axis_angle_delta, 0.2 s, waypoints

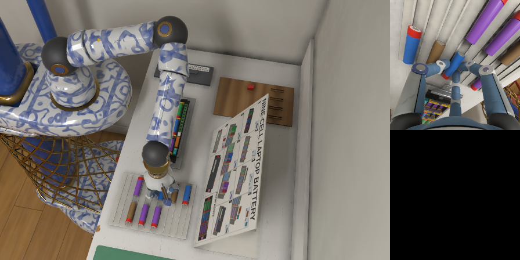R 391 -232 22, -1 1 -100, -100 1 1, 16, tips 0 -20 146, 10 9 144, -11 9 143. Base. Camera 566 -728 1213, -8 53 -85, 99 17 2

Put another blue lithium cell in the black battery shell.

position: 0.0 0.0 1.0; rotation: -1.00 0.04 0.06 0.3; gripper: 0.1; thumb: 0.0 1.0 -0.4; index: -0.4 -0.6 -0.3; middle: 0.5 -0.5 -0.3
base: 0.0 0.0 0.0
